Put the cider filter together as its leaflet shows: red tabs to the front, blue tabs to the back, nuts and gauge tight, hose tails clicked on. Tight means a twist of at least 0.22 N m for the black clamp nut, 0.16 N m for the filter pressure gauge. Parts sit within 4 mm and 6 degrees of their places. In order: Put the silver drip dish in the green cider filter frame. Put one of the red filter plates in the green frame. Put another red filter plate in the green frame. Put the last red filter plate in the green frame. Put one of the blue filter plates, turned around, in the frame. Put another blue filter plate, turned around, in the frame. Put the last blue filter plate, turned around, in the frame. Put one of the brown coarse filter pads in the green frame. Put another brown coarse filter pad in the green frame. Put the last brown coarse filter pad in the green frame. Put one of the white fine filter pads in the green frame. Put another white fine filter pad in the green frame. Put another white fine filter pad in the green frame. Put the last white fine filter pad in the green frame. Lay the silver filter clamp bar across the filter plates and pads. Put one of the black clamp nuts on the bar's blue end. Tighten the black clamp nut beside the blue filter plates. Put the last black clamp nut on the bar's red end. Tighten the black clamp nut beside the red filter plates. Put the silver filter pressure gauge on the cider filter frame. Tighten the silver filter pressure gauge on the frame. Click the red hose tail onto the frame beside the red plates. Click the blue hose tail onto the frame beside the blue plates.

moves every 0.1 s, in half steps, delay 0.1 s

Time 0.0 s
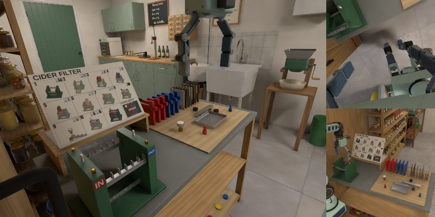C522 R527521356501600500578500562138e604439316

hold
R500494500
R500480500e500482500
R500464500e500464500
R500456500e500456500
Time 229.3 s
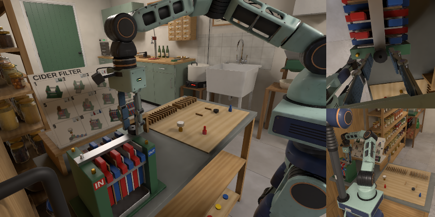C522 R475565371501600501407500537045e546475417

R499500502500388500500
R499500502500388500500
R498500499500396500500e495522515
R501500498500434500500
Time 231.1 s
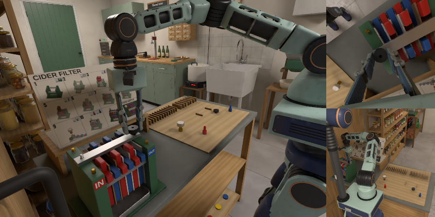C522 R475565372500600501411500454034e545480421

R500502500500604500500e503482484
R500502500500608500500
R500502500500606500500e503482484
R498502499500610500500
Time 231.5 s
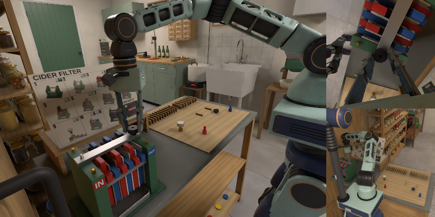C522 R475565372501600501404500529034e546475417

R498502499500608500500
R498502499500610500500e504482480
R498502499502608501500
R498502499502608501500
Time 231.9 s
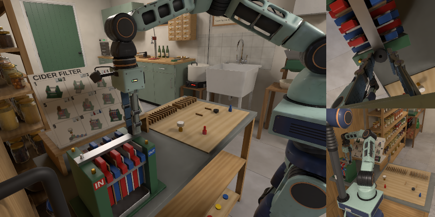C522 R475565372501600501456500590034e547471413

R498502499500608500500e504482480
R498502499502608501500
R498502499502608501500
R498502499502608501500e505484478
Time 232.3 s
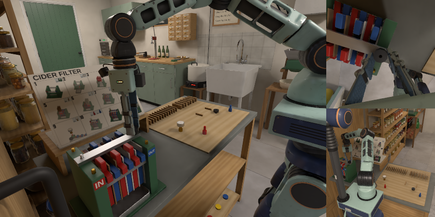C522 R475565371502600500536499593034e548466408

R498502499502606501500
R497502501502610501500
R500502500502608501500
R500502500502608501500
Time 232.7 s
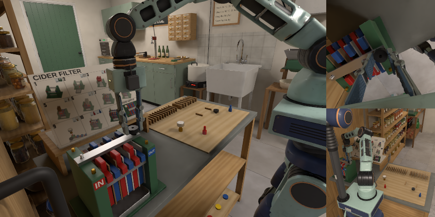C522 R475565371501600499593499537034e550463402

R500502500502608501500e506488475
R500502500502604501500
R499502502500566500500
R500502500499522502500
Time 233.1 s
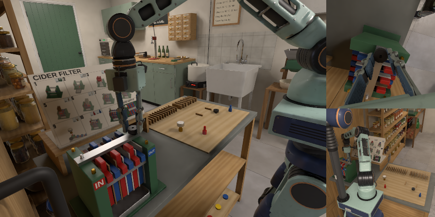C522 R475565371501600500594499465033e550461397

hold
hold
R500502500500504500528
hold
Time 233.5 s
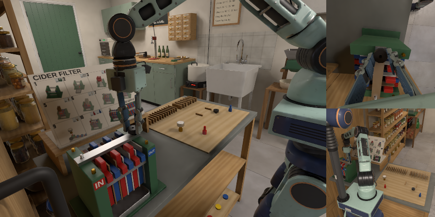C522 R475565371501600500592499462032e551461397

hold
hold
hold
hold
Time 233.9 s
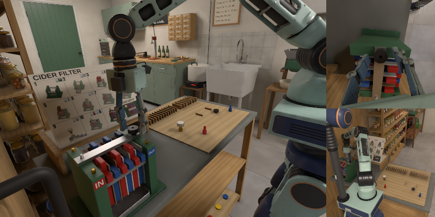C522 R475566371501600500592499460060e551461397

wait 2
R500478500
R505456506500498500500
R529450534500494500500
R554462568500490500500
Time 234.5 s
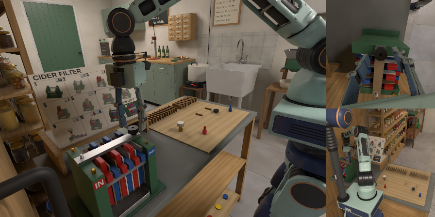C522 R476560372501600500592499461060e555456399

R571480594500488500500e568448551
R580498603498488499500
R582510606499488497500
R580516605501486498500
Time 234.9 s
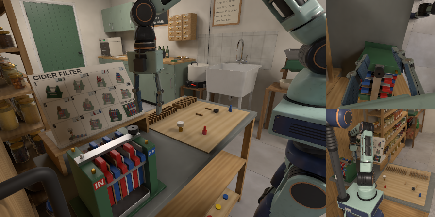C522 R492556393500600499595500469060e570445409

R580520605501486498500
R580522603501486498500e556482537
R582524604501486498500e554486536
R582524606501488498500e550488533
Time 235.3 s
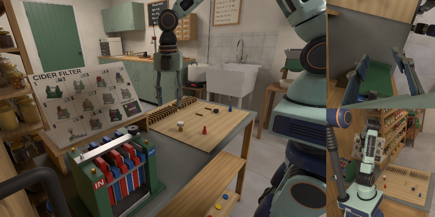C522 R509561416500600499598500480060e583441416

R580524605501488498500e547492532
R580524603501486498500e543496530
R580526603501486498500e542500532
R580526605502488501500e541504536
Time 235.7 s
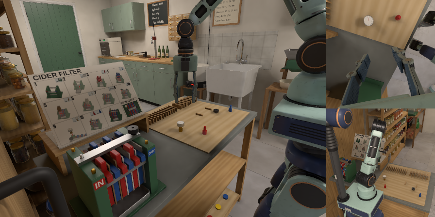C522 R527566438500600499600500490060e593440424

R580526603502488501500
R580526603501486498500
R582528604501486498500
R580528603501486498500
